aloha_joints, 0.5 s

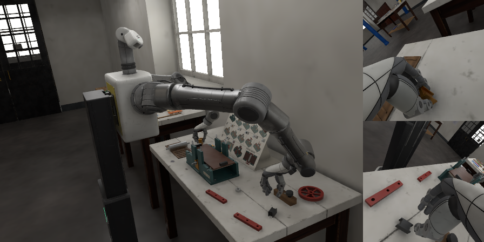R joints 70 73 -123 76 -24 60 36, 480 -440 104, 0 0 -100, -46 89 0, 27, tips 15 29 134, 25 72 135, 6 72 135, -11 72 131. L joints 71 45 -120 52 -75 77 -22, 572 432 32, 0 0 -100, 76 -66 0, 16, tips 16 -33 134, 25 -66 135, 6 -66 136, -12 -66 131. Torso joints 852. Base. Camera -210 -1280 794, 34 89 -31, 92 -39 -11
[1.244, 0.781, -2.099, 0.905, -1.312, 1.350, -0.384, 0.16, 0.016, -0.033, 0.134, 0.025, -0.066, 0.135, 0.006, -0.066, 0.136, -0.012, -0.066, 0.131, 1.216, 1.281, -2.154, 1.326, -0.413, 1.040, 0.630, 0.26, 0.015, 0.029, 0.134, 0.025, 0.072, 0.135, 0.006, 0.072, 0.135, -0.011, 0.072, 0.131, 0.852, 0.000, 0.000, 0.000]

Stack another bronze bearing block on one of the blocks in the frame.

[1.381, 0.889, -2.083, 1.120, -1.304, 1.428, -0.265, 0.02, 0.018, -0.061, 0.123, 0.023, -0.050, 0.129, 0.006, -0.058, 0.131, -0.011, -0.062, 0.130, 1.216, 1.281, -2.154, 1.326, -0.413, 1.040, 0.629, 0.27, 0.015, 0.028, 0.134, 0.025, 0.073, 0.136, 0.005, 0.072, 0.135, -0.011, 0.072, 0.131, 0.852, 0.000, 0.000, 0.000]
